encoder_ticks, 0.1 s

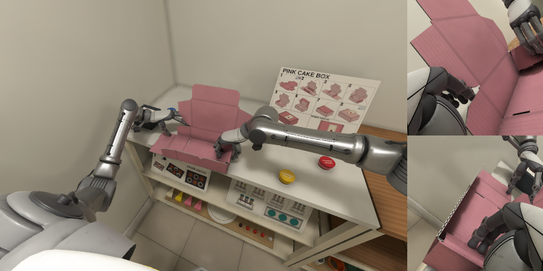R joints 78 28 -80 99 85 -47 -9, 562 124 907, 0 -4 -100, -5 100 -4, 39, tips 15 26 133, 25 80 136, 7 82 135, -11 81 131. L joints 16 35 20 94 88 -81 -50, 624 403 907, 29 -43 -86, -54 67 -52, 99, tips 9 6 133, 24 -105 137, 6 -113 135, -11 -113 131. Torso joints 730. Base. Head 25 43. Camera 128 36 1434, 66 30 -69, 42 -91 0
2934,2364,1132,3173,3019,1508,1948,39,15,26,133,25,80,136,7,82,135,-11,81,131,2235,2443,2278,3119,3046,1130,1480,99,9,6,133,24,-105,137,6,-113,135,-11,-113,131,730,0,0,2048,2327,2540

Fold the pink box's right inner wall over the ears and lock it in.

2934,2366,1134,3170,3023,1507,1943,31,15,29,133,24,73,135,7,79,135,-11,80,131,2233,2430,2284,3102,3058,1135,1456,99,10,7,133,24,-104,137,6,-113,136,-11,-113,131,729,0,0,2048,2326,2540
